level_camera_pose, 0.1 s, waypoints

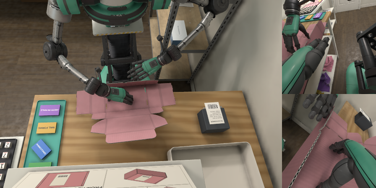R -68 901 396, 3 100 -1, 99 -3 10, 96, tips 15 -12 122, 21 106 124, 3 107 125, -13 107 121, -28 105 102. L 56 871 579, -26 92 29, 84 7 54, 29, tips 55 -104 74, 27 -143 96, 4 -153 102, -18 -145 97, -38 -120 88. Base. Camera 1696, 5 90 43, 100 -5 0
R483725349503600499599497510096t500500500i500500500m500500500r500500500l500500500 L514718395474592529584507554029t500500500i500500500m500500500r500500500l500500500 B500500500

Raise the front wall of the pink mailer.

R483728349501600500599499512096t501504501m502500501 L522721384505599514592490538030m500499500r500501500l496495494 B500501500
